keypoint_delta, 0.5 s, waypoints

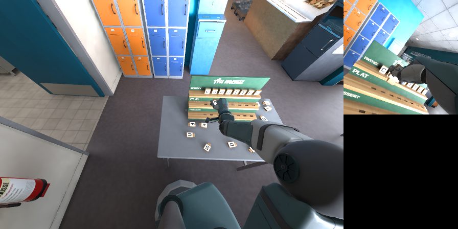R 281 579 435, 3 83 56, 28 -55 79, 0, tips 54 61 110, 21 42 64, 5 52 119. Base. Head 70 58. Camera 828, 0 84 54, 100 0 0

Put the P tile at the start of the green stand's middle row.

R505560558498500500497500500t493506498i500500500m500498499 B500500500 E500500
